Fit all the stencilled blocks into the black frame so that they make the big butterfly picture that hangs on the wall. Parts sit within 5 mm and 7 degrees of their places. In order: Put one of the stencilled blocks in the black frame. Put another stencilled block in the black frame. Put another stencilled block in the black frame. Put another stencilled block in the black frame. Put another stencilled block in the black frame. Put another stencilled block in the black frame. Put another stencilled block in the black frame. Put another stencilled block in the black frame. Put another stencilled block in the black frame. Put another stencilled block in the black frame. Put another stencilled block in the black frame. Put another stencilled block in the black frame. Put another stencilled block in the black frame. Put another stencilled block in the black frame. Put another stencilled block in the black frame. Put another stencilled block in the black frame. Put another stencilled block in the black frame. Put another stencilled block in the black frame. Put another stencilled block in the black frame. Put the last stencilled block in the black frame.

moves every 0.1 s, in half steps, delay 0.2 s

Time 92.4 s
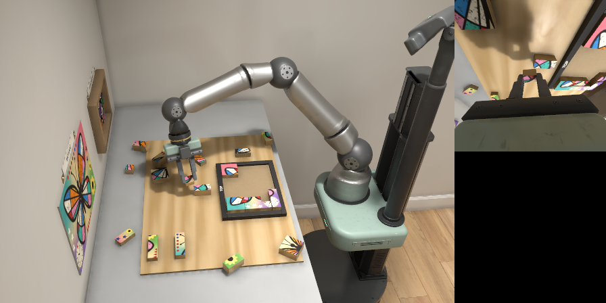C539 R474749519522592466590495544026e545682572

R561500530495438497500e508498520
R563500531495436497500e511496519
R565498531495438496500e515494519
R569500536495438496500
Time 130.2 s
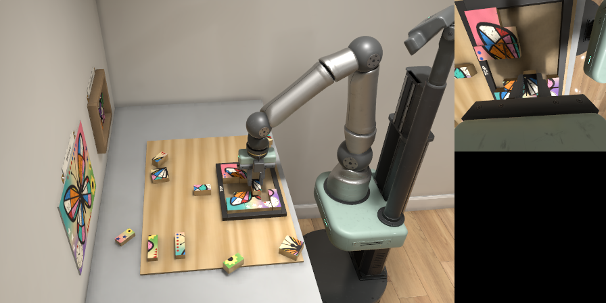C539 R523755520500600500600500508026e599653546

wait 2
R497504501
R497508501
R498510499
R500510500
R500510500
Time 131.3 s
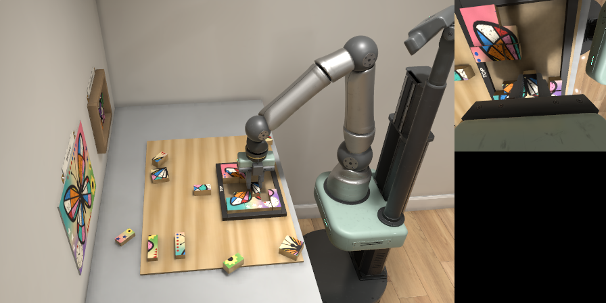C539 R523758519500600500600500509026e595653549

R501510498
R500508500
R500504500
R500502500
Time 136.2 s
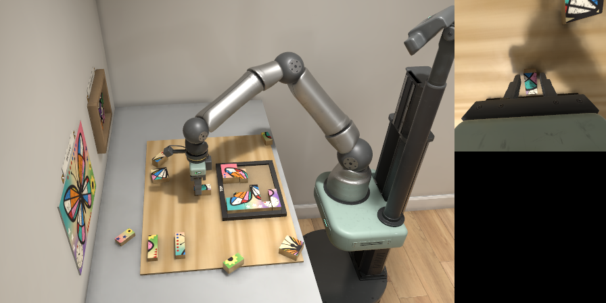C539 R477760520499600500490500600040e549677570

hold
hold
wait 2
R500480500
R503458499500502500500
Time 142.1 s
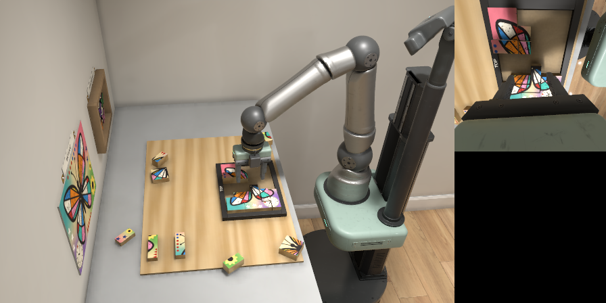C539 R514748522499600501597500523068e589654554

R398500550502466501500e411540555
R397500552502464501500
R397500552500464500500
R397500552499464502500
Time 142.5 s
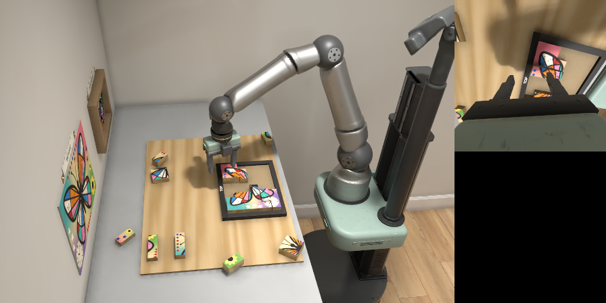C539 R494748532500600501590500543068e573661564

R397500552499466502500
R398500550500470500500e422568524
R398502550502472501500e419574516
R398506550501476503500
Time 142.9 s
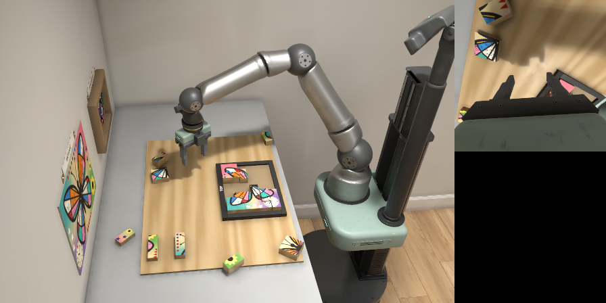C539 R468748545500600500573500568068e551677574

R406510548499480502500
R429518537500486500500
R454522522502492501500
R478518509
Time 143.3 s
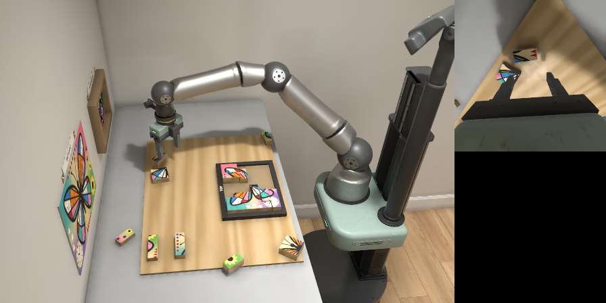C539 R447750556500600500561500580068e535694573

R492512503
hold
hold
hold
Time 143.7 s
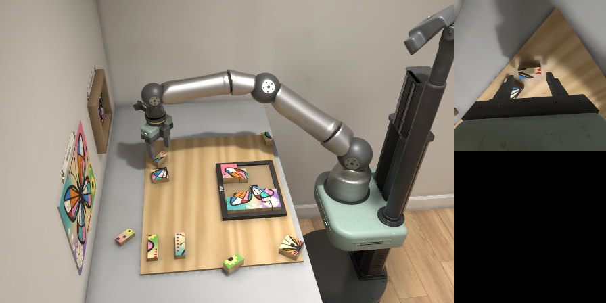C539 R443754559500600500559500581068e532697572

hold
hold
R500510500
R499520502
R499526502
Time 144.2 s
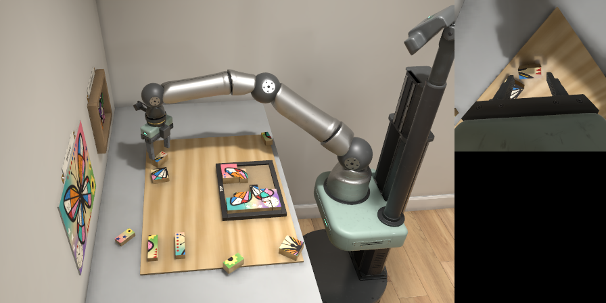C539 R443754558500600501559500581068e532697572

R500524500
R500516500
R498508499
hold
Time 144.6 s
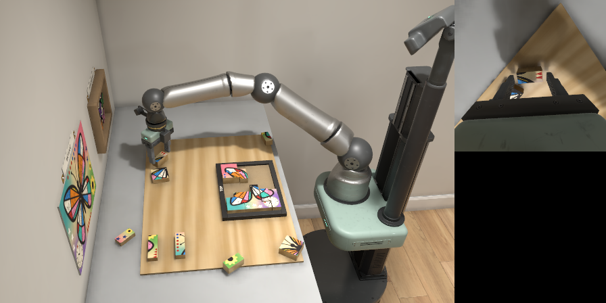C539 R443759559500600501559500581068e532698573

R500502500
R500500500500500500480
R500500500
hold
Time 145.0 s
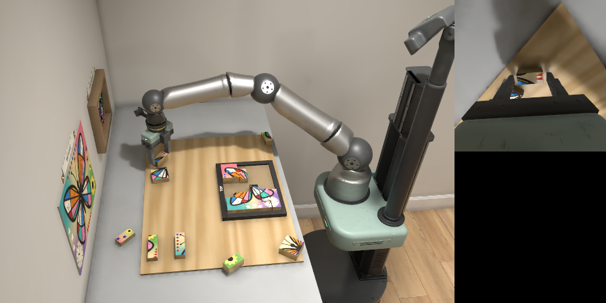C539 R442760559500600501559500581066e532698573

hold
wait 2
R500488500
R500476500
R500472500
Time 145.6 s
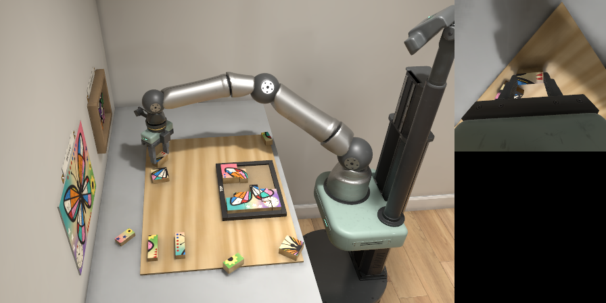C539 R442759559500600501559500581054e532698573

R503470499
R517456493500504500500e514480503
R535446483500510500500
R564454473500516500500
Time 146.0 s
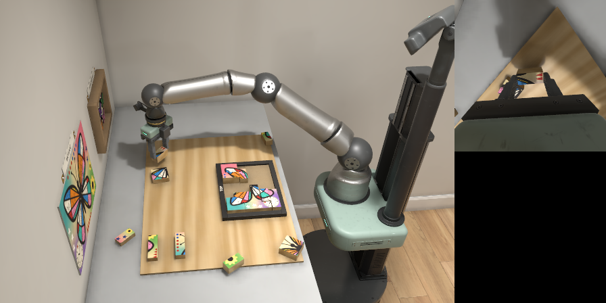C539 R444751558500600501560500580054e534695572

R592470462500520500500
R607484458498524499500
R609496455498528499500e588424498
R609500455498532499500e588432487
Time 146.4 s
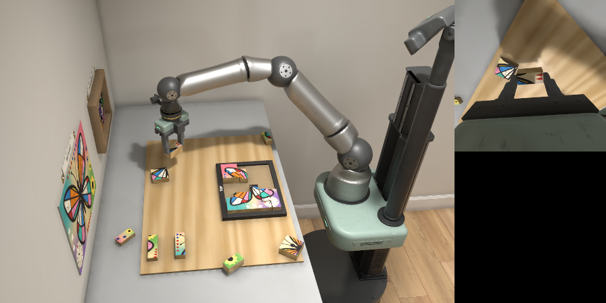C539 R462744550499600501571500570054e549678574

R609500455500534500500e588436474
R607500454500536500500
R606500456498538499500
R608500457499536497500
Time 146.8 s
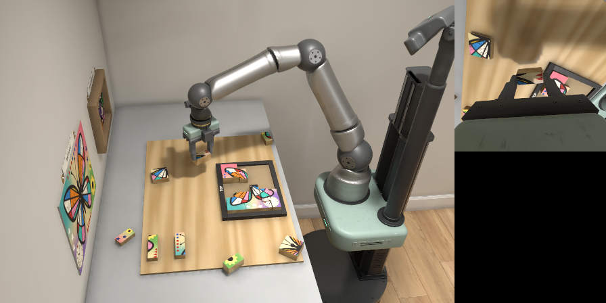C539 R486744540498600501587501550054e570663568

R609500455501534498500
R607500454500532500500
R606500456498528499500
R605506458499524497500
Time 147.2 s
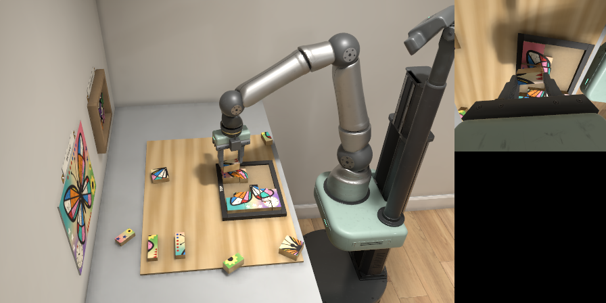C539 R510744530499600501597501525054e592654553

R601512458501520498500
R576518468500514500500e577506433
R548522479500508500500e544506459
R522518491
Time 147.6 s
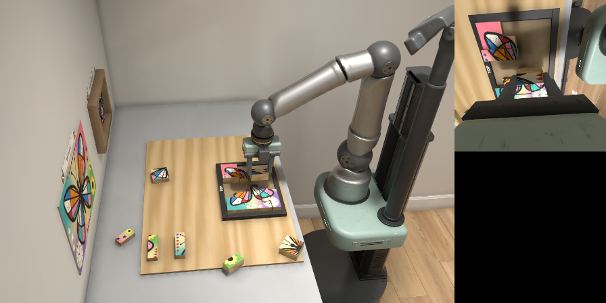C539 R530747522499600501600501510054e613653535

R508512497
hold
hold
hold
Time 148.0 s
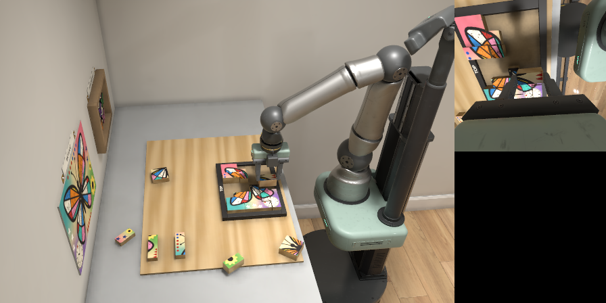C539 R533750520499600501600501508054e615653533

R500500500
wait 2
R500502500
R500504500
R500506500
R500510500
R500512500
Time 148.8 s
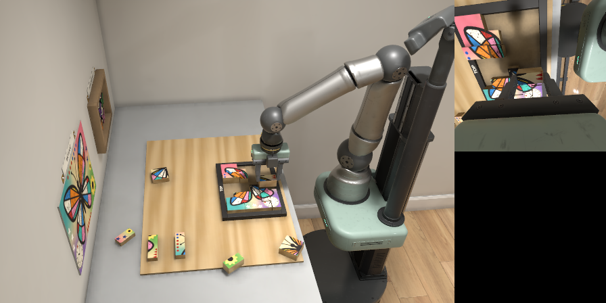C539 R533750520499600501600500508054e614653534

R500510500
R501510498
R501510498
R498512499
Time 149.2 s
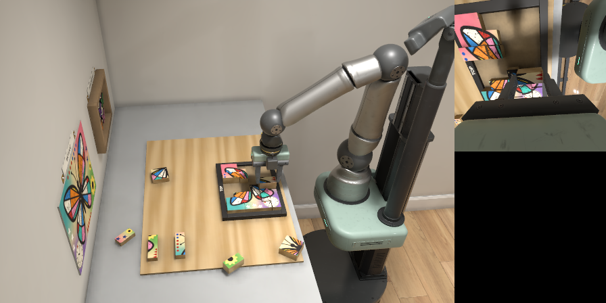C539 R534753520499600501600501508054e613653535

R498512499
R500510500
R500510500
R500510500
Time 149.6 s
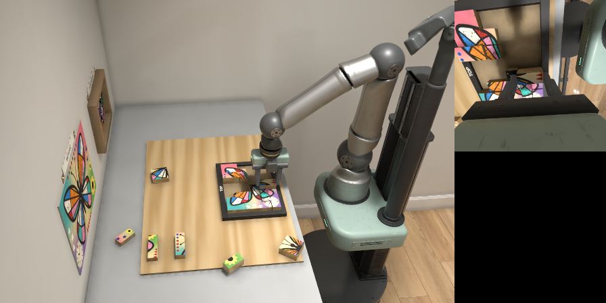C539 R533755520499600501600500508054e611653536

R500508500
R501504498
R500502500
R500502500
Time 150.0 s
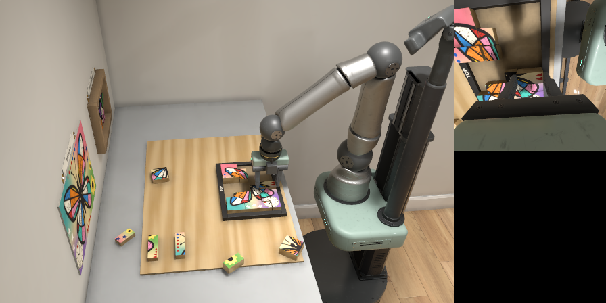C539 R533757520499600501600500508054e610653537

hold
hold
R500502500500500500510
R500502500500500500508
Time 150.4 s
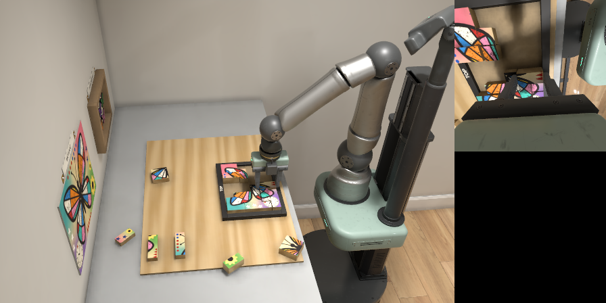C539 R533757520500600501600500508054e609652538

hold
hold
hold
hold
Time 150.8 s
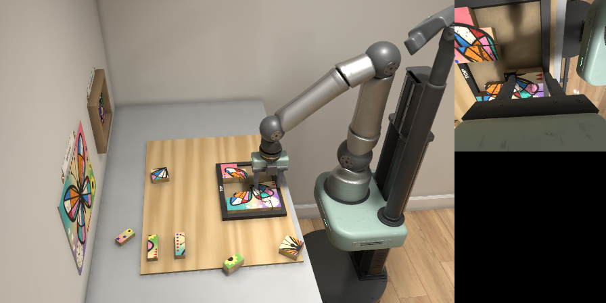C539 R533758520500600501600500508062e609652538

R500488500
R496476500500500500506
R475468506500498500500
R445464513
R414472521498496499500
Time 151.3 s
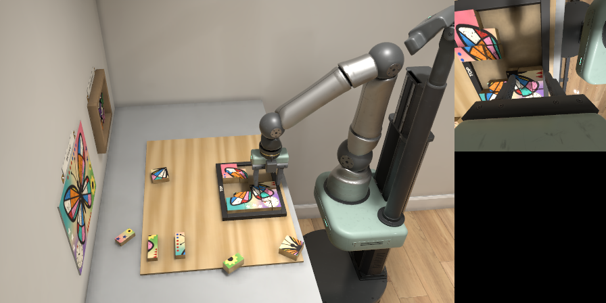C539 R531753520499600501600500509068e610653537

R394486526500494500500
R381496529500494500500
R380500528499494502500
R381500529499494502500
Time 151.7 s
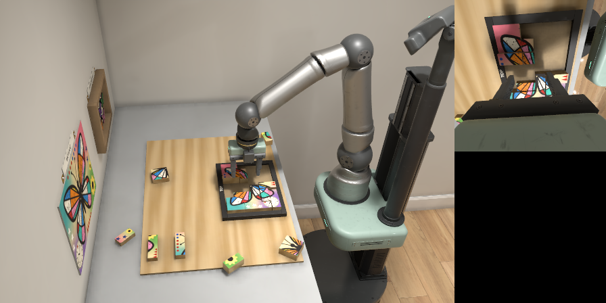C539 R509749526500600501599500513068e587655557

R382500527500492500500e394552549
R382500527500492500500e398560537
R381500529499492502500e405562523
R382498527501492503500e408566511
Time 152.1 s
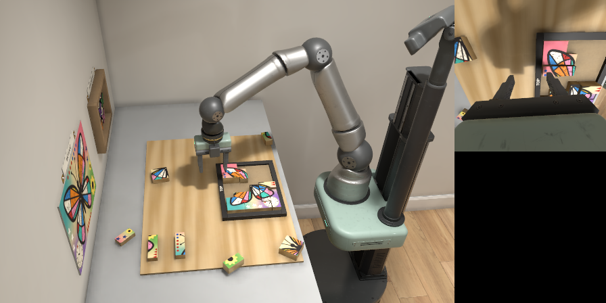C539 R483749533500600500598500518068e562667568

R380500528502492501500
R382506527499494502500
R389514526499496502500
R417524520
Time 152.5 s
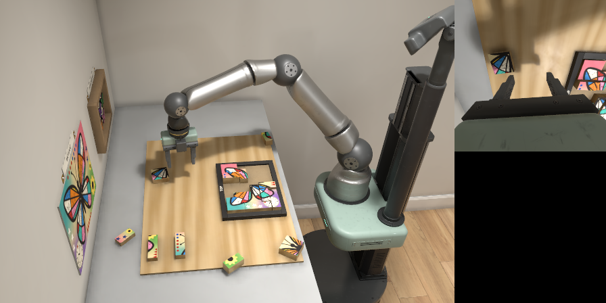C539 R457750539500600500597500523068e542683568

R446530510502496501500
R473522505
R491514500
R500502500499500502500
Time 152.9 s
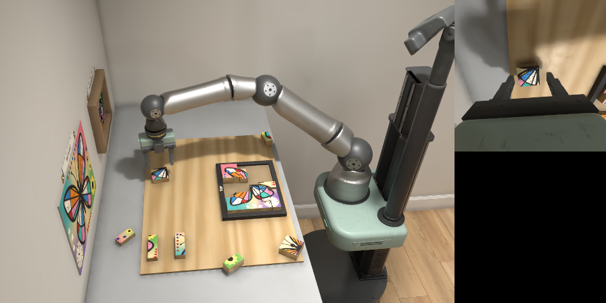C539 R444755542501600501597499525068e531695564

R500500500
hold
hold
hold
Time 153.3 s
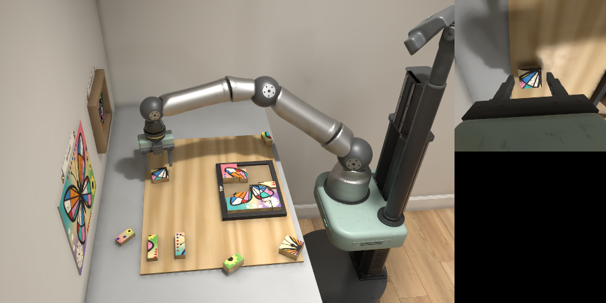C539 R443756542500600500597500525068e531695565

R500512500
R498524499
R498528499
R500526500e497510512
R499518502
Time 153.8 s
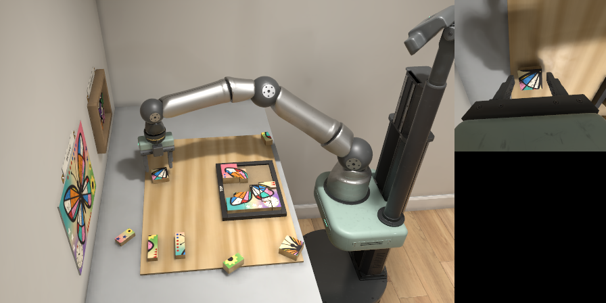C539 R443759542500600500597500525068e531696565

R499510502
hold
hold
R500500500500500500480
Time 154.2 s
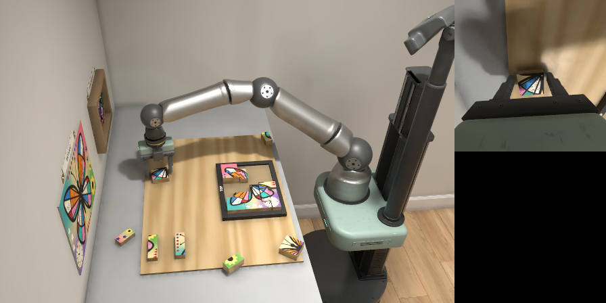C539 R443762542500600500597500525068e530697566

hold
hold
hold
hold
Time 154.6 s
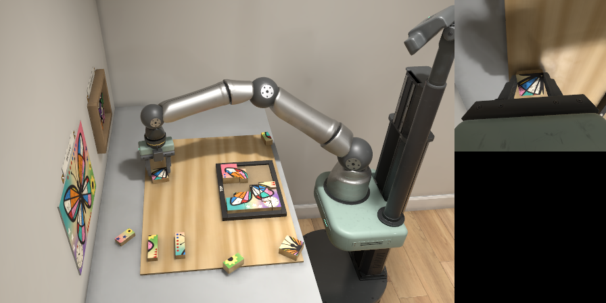C539 R443763542500600500597500525054e530697566

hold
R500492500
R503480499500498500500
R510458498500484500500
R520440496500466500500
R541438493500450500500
